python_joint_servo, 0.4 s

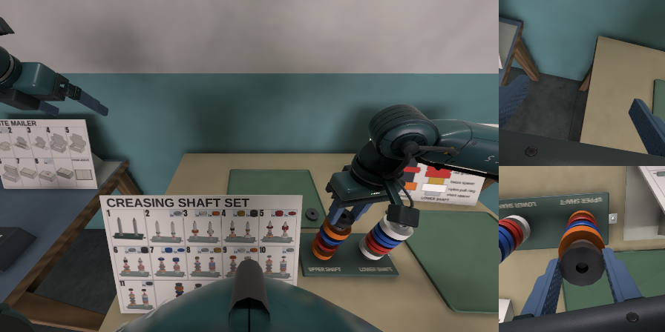R joints 94 61 -85 134 -82 95 -115, 319 -208 1033, 0 0 -100, -16 99 0, 44. L joints 128 77 -103 105 -94 77 28, 502 409 1198, 62 0 -79, 0 -100 0, 110. Torso joints 426. Base. Head 0 41. Camera 113 0 1362, 75 0 -66, 0 -100 0
right.servo_j([1.640, 1.058, -1.484, 2.343, -1.439, 1.656, -2.012])
right.gripper.move(0.044)
left.servo_j([2.227, 1.352, -1.797, 1.830, -1.633, 1.347, 0.480])
left.gripper.move(0.110)
torso.move(0.426)
base.move(0.000, 0.000, 0.000)
head.move(-0.001, 0.721)

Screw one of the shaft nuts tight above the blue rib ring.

right.servo_j([1.660, 1.060, -1.514, 2.339, -1.439, 1.638, -1.428])
right.gripper.move(0.034)
left.servo_j([2.227, 1.350, -1.797, 1.828, -1.632, 1.347, 0.480])
